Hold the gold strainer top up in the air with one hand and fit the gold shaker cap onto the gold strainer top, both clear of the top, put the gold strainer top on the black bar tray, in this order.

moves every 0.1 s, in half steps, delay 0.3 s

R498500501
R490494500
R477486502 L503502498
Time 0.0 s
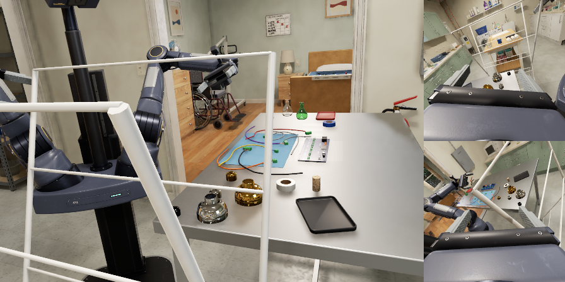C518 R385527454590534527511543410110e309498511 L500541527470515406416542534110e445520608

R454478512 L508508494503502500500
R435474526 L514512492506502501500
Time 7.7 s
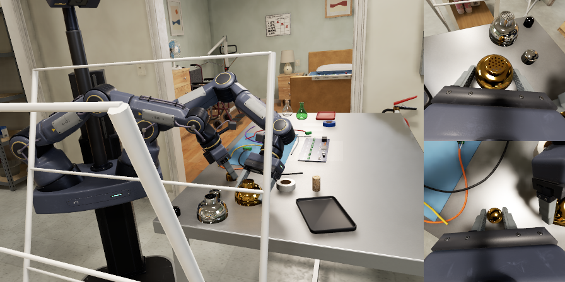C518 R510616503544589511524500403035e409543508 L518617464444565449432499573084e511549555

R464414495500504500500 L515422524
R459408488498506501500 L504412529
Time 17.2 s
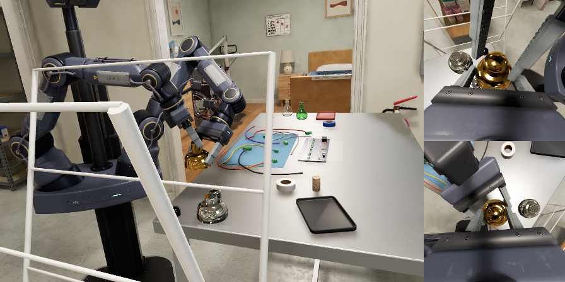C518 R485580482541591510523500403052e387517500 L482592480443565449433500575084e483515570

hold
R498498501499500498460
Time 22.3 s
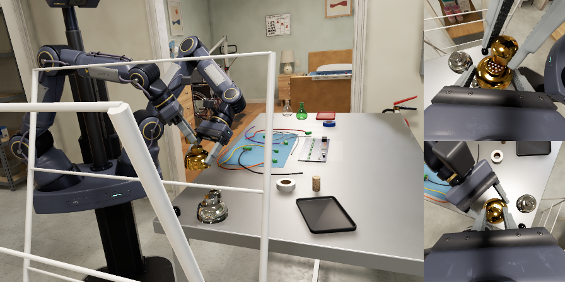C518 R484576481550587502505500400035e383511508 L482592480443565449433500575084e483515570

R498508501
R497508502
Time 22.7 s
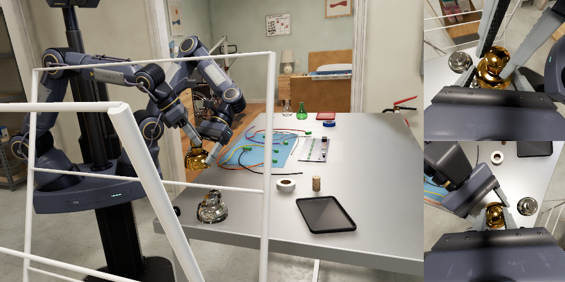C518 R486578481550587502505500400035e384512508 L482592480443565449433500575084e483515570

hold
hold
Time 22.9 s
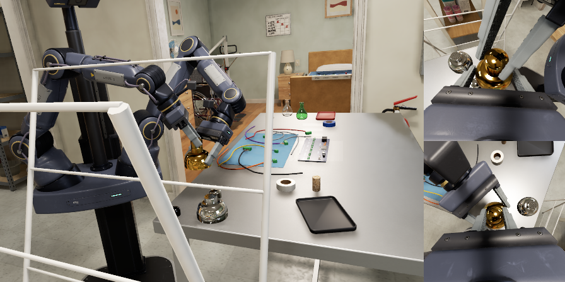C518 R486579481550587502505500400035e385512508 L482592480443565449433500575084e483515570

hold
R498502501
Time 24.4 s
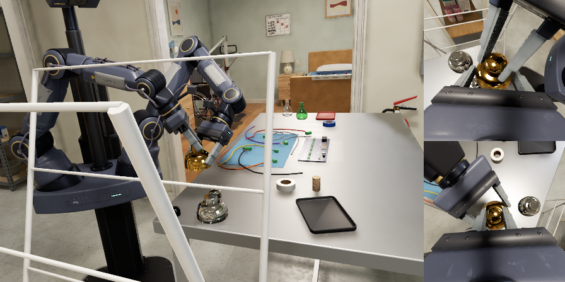C518 R486582481550586502505500400035e385512508 L482592480443565449433500574084e484515570

hold
hold
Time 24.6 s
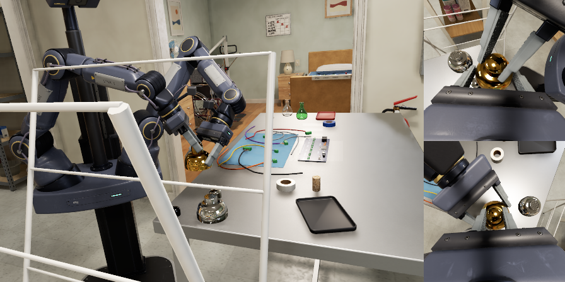C518 R486583481550586502505500400035e385513508 L482593480443565449433500574084e484515570

R498506501
R498500501
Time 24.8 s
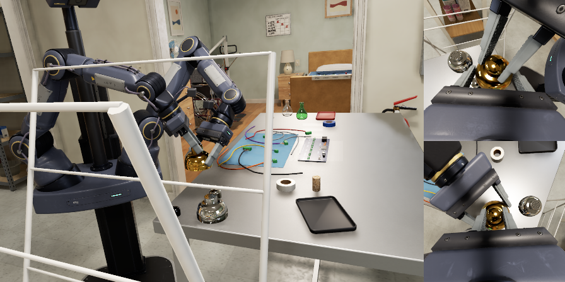C518 R486584481551586502505500400035e385513508 L482593480444565449433500574084e484515570

R498500501
hold
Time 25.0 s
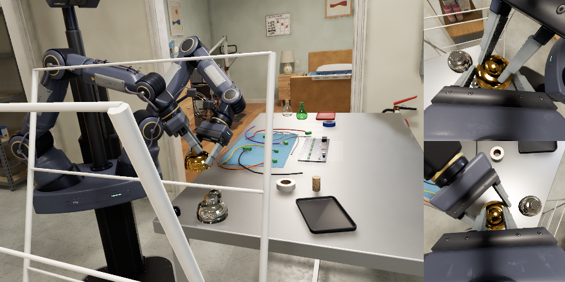C518 R486583481550586502505500400035e385513508 L482593480443565449433500574084e484515570

hold
R497498502
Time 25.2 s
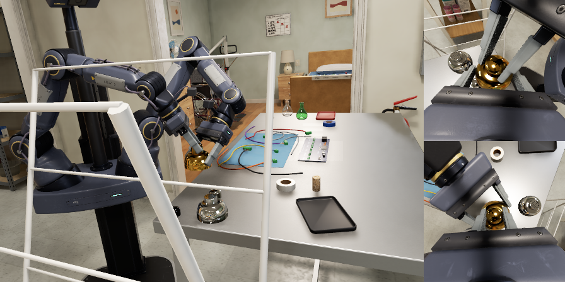C518 R486583481550586502505499400035e385513508 L482592480443565449433500574084e483515570

R497494502
R497492502
R498494501
hold
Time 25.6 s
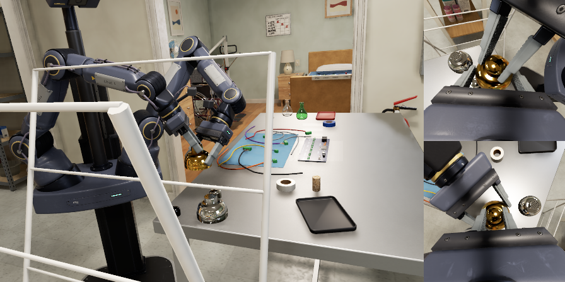C518 R485583481550587502505499400035e385513508 L482592480443565449433500575084e483515570

hold
R497496502500498500517
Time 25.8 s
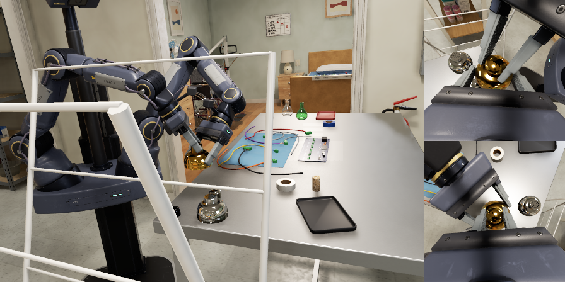C518 R486583481550587502505499400035e385513508 L482592480443565449433500575084e483515570

hold
hold
hold
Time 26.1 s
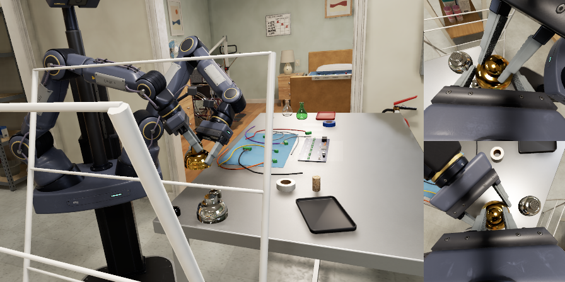C518 R486583481550587502505500400035e385513508 L482592480443565449433500574084e483515570

hold
hold
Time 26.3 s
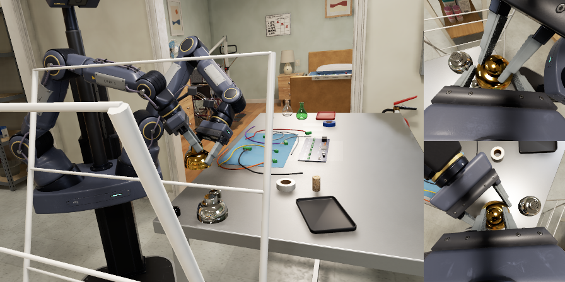C518 R486583481550587503506500400035e385513508 L482592480443565449433500574084e483515570

R496496501
R486488501
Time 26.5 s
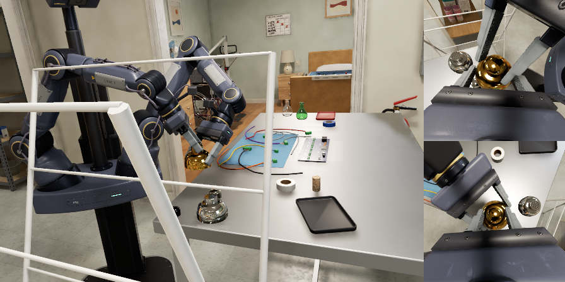C518 R486582482550587503506500400052e385513508 L482592480443565449433500575084e483515570

R470478500
R450464500
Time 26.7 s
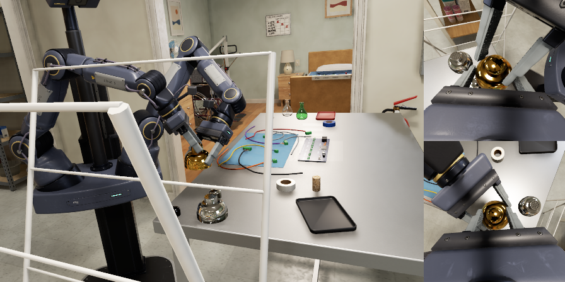C518 R485582481550587503506500400052e385513508 L482592480443565449433500575084e483515570

R433454497500500500540 L498498501
R423450500500500500540 L506498495500494500500
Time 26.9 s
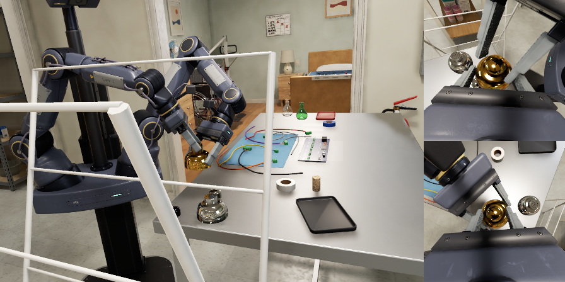C518 R483580481550587503506500400052e383511508 L482592480443565449433500575084e483515570

R421454501500500500540 L516500488498488501500
R429462505500500500540 L532500479497478502500
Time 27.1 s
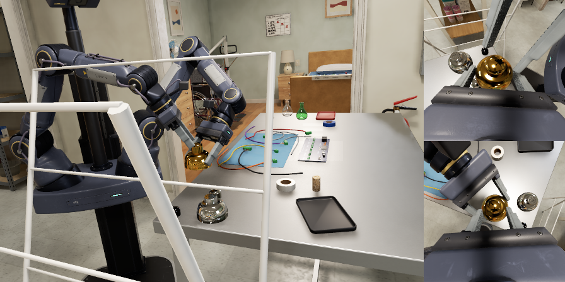C518 R477575481550587503506500400052e376506509 L482592480443565449433500575084e483515570

R438470507500500500535 L546502471495470504500
R455480506 L554502465492466506500
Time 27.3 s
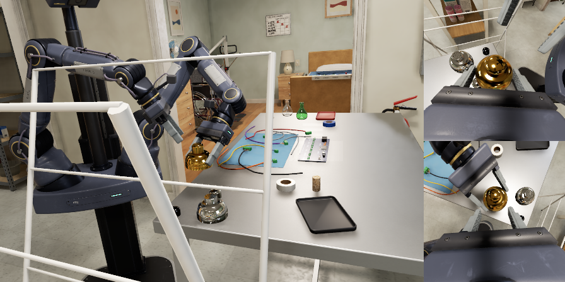C518 R466570481550586503506500400082e368502510 L485592478446564446429500571084e484515570

R469488505 L557500460489464506500
R485494504 L560500460489464506500
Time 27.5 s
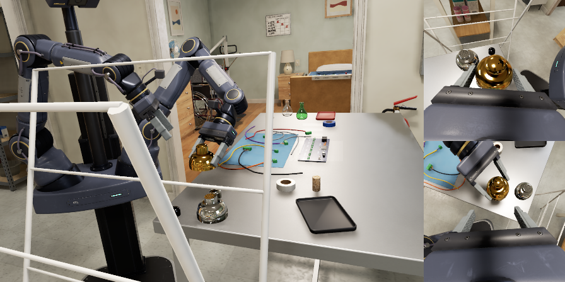C518 R462567482551586503506500400093e362499511 L489592476450563440423500564084e485517571

L559500461489464506500
R497498500 L557502463486464505500
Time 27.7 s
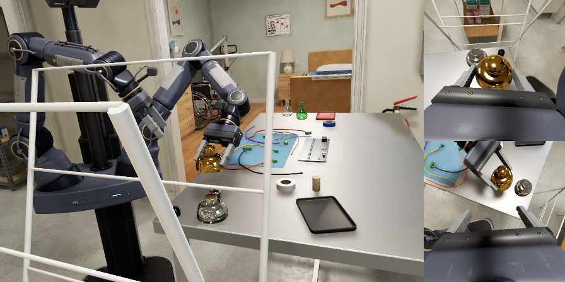C518 R459566482551586503506500400110e359498511 L495593472456559432416500554084e488519571

L559500461485462504500
L558500464485462504500
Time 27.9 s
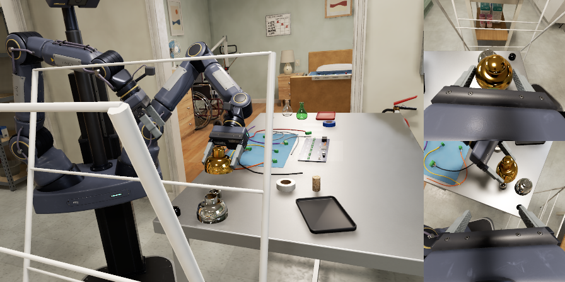C518 R458566482550586503506500400110e358498511 L501593467464556425410500543084e490522572

L558498464487464502500
L559500466488464501500
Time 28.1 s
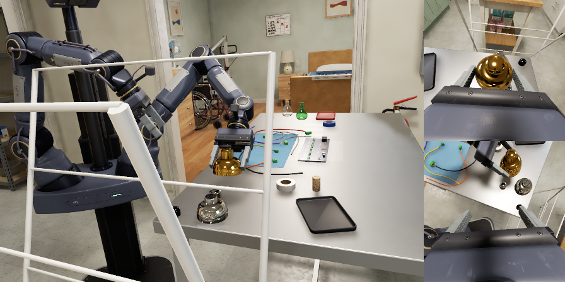C518 R458566482550586503506500400110e358498511 L508594463474551418405500530084e493525573

L561500465487462500500
L561500465489462498500
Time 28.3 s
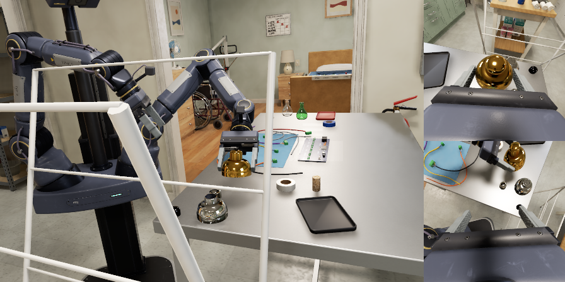C518 R458566482550586503506500400110e358498511 L514594459484547413402499518084e496529574

L562502466492462499500
L562502466494462499500
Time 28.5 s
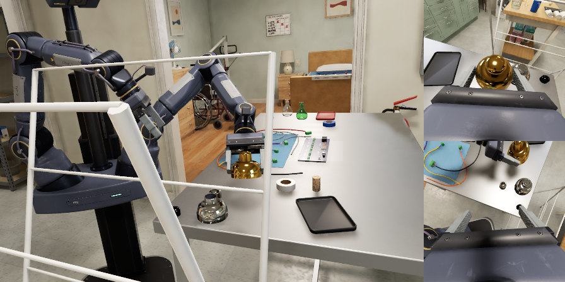C518 R458566482550586503506500400110e358498511 L520594455496543410400500504084e499533574

L562502466497460500500
L564500465500460500500
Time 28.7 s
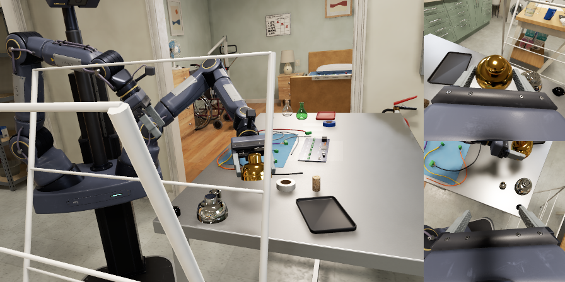C518 R458566482550586503506500400110e358498511 L529595451511540409401499487084e502538573

L562502469504462499500
L560504470506462501500
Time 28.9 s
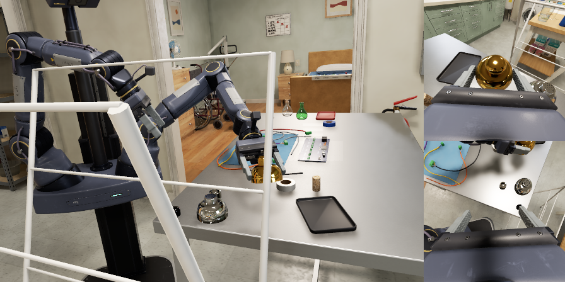C518 R458566482550586503506500400110e358498511 L534595448521539410403499477084e505541570

L560504470510462503500
L559506471512464506500
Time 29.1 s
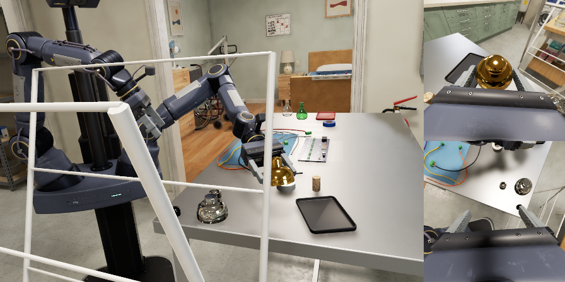C518 R458566482550586503506500400110e358498511 L541596444533540415407499464084e506542565

L555506474513464508500e492472416
L552510479514466509500e501498427
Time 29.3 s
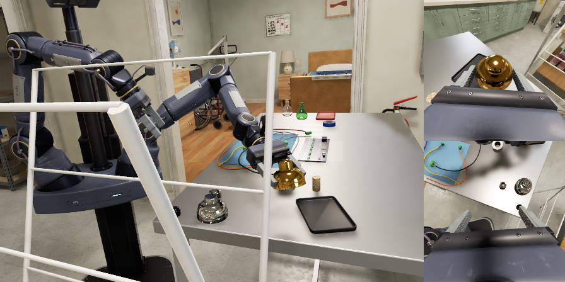C518 R458566482550586503506500400110e358498511 L549597440546545423414499448084e507541558

L547516480516468511500e512526439
L541528482516468515500e521552444
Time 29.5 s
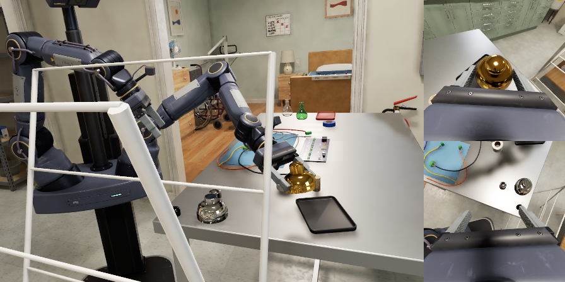C518 R458566482550586503506500400110e358498511 L554598438552548430420499440084e506538549

L532536486515470516500e525566449
L521546492512476513500e522568459
